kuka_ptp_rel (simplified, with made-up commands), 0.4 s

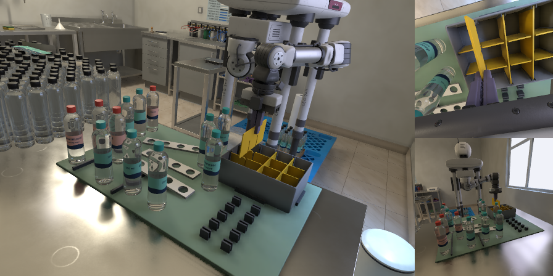R joints -112 104 82 125 -106 -88 -24, 500 285 186, 0 0 -100, -19 98 0, 2. Torso joints 617. Base. Camera 1187 700 513, -67 -60 -43, -70 71 11

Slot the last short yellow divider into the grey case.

PTP_REL {A1 0.06, A2 -1.04, A3 1.60, A4 0.75, A5 1.77, A6 0.85, A7 -0.48}
GRIP(0.0)
